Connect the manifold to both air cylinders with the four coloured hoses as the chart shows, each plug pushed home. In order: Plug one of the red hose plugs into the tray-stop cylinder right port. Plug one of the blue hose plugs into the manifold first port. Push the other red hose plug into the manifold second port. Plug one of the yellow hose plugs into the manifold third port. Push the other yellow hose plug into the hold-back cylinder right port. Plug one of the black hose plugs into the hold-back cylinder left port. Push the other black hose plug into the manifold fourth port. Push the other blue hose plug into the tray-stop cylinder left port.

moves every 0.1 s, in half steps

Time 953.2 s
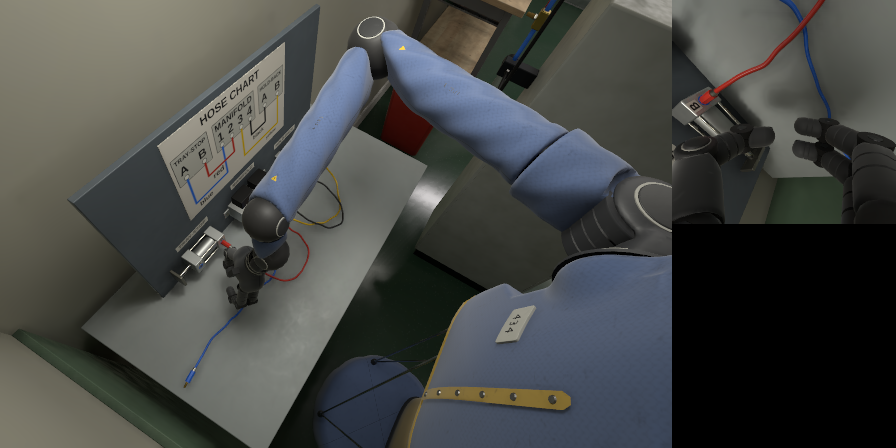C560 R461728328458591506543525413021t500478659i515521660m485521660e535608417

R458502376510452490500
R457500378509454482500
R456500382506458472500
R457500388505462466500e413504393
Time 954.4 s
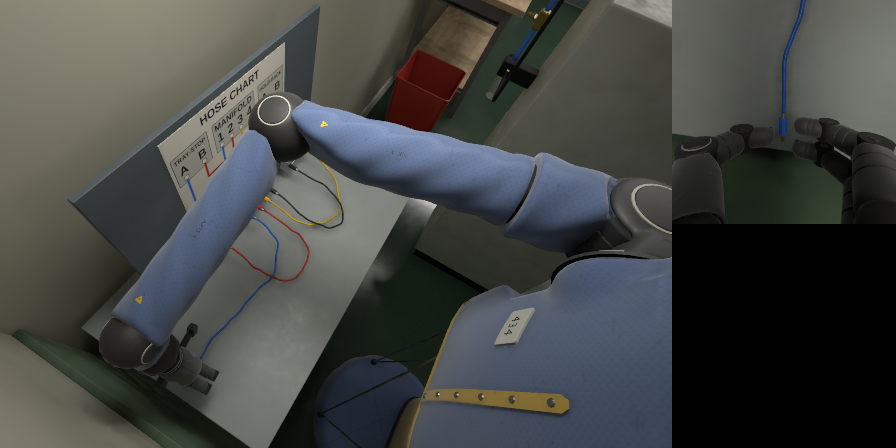C560 R442742277501600499592499462021t500478659i515521660m485521660e494614362

R501528498
hold
R501498498502500501500
hold
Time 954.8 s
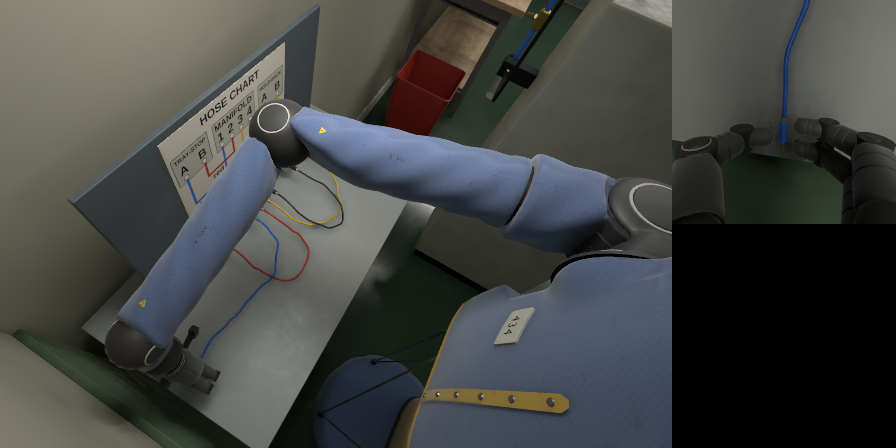C560 R442746277501600500593499463021t500478659i515521660m485521660e494616361

hold
R503500500
R503504502502498501500
R505510504
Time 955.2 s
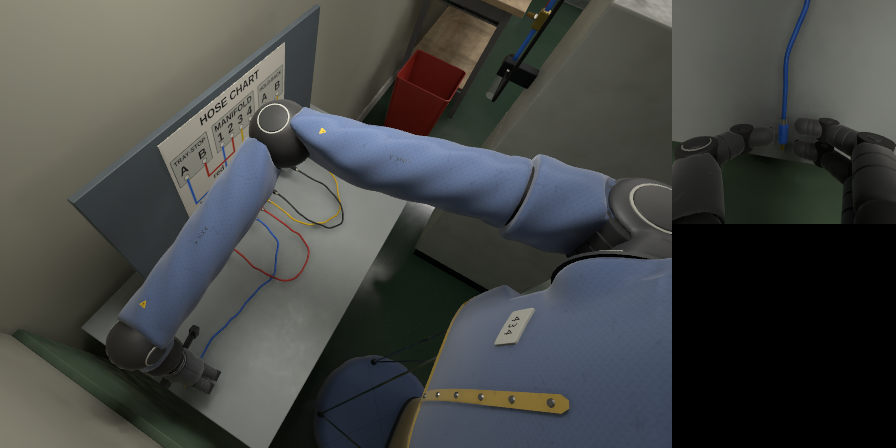C560 R442747277500600500593500463021t500478659i515521660m485521660e494616361

R503514502500498500500
R503516500500498500500
R501518498
R501518498
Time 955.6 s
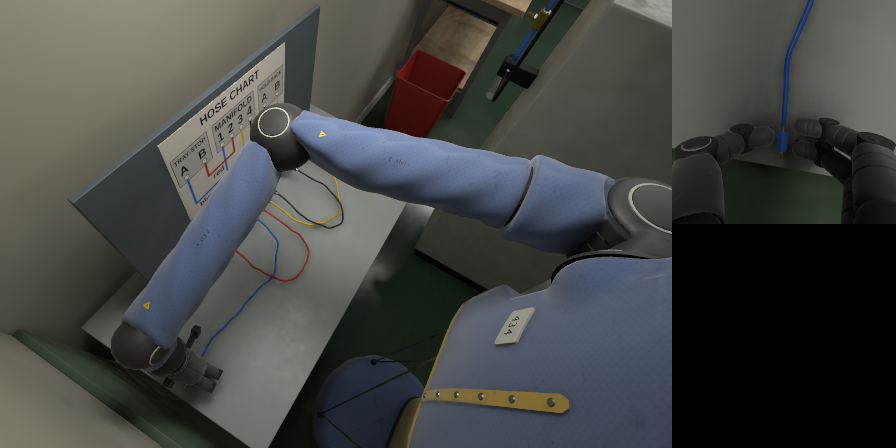C560 R443750278500600500594500465021t500478659i515521660m485521660e494619361

R501514498t500502500i500498500m500498500
R501506496t500505500i500495500m500495500
Rt500504500
R502502497t500503500i500496500m500495500
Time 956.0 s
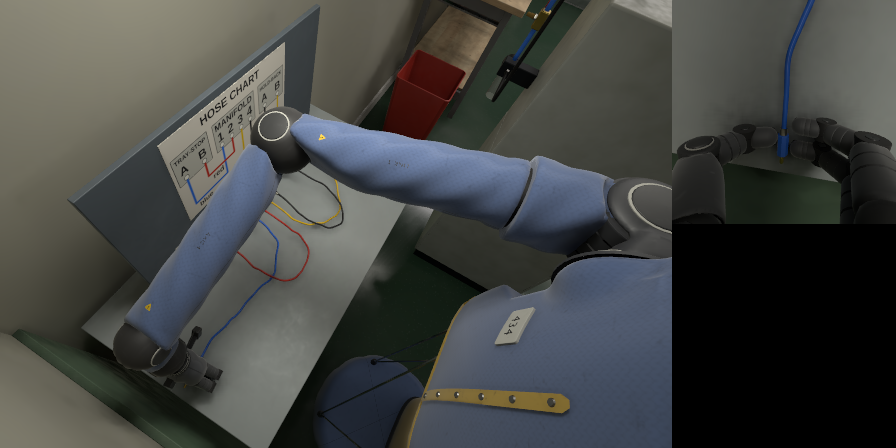C560 R443752278500600500594500465013t500482658i515517660m485518660e494620360

Rt500503500i500496500m500495500
Ri500496501
Rt500498501i500496501m500500501
Ri500496501
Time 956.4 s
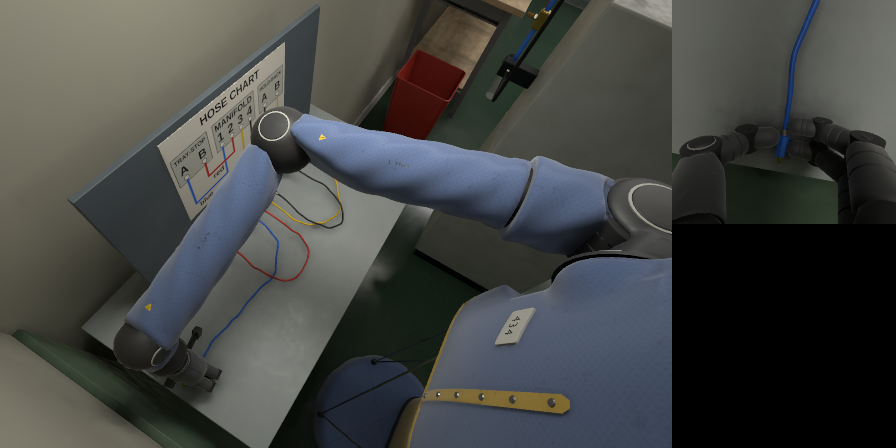C560 R443752278500600500594500465008t500483658i515514660m485514660e494620361

Ri500495500
Ri500495500m500501500
Ri500495500
Ri500495500
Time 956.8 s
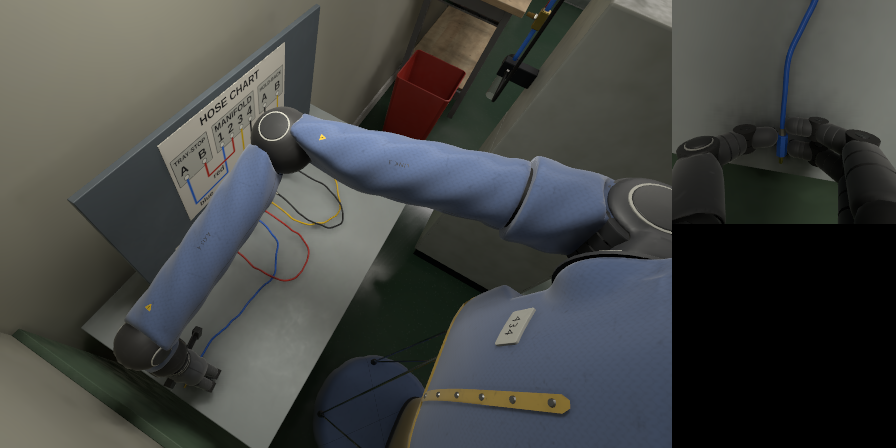C560 R443752278500600500594500465009t500481658i515510660m485515660e494620361

Ri500499500
Rt500506498i500497498m500495498
Rt500513494i500492495m500490495
Rt500519489i500486491m500485492
